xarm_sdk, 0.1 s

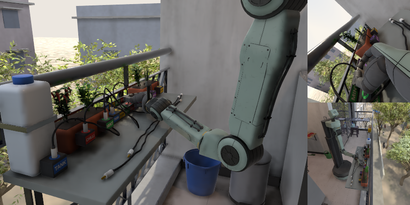R 717 -75 69, 93 34 -9, 34 -94 -8, 0, tips 23 42 128, 25 68 131, 8 55 76, -13 52 67. Base. Camera -155 613 371, 68 -68 -28, -70 -71 0
arm.set_servo_cartesian([716.9, -75.2, 68.9, -137.6, -83.1, -22.4])
arm.set_gripper_position(1)
arm.move_thumb(22.8, 42.2, 128.2)
arm.move_index(25.0, 68.3, 130.8)
arm.move_middle(8.0, 54.6, 75.6)
arm.move_ring(-13.4, 51.7, 67.5)
base.move(0.0, 0.0, 0.0)

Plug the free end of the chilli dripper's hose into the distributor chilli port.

arm.set_servo_cartesian([717.0, -75.0, 65.5, -138.2, -83.1, -21.8])
arm.set_gripper_position(0)
arm.move_thumb(23.2, 49.2, 125.3)
arm.move_index(26.4, 59.8, 125.2)
arm.move_middle(8.0, 54.6, 75.7)
arm.move_ring(-13.4, 51.6, 67.5)
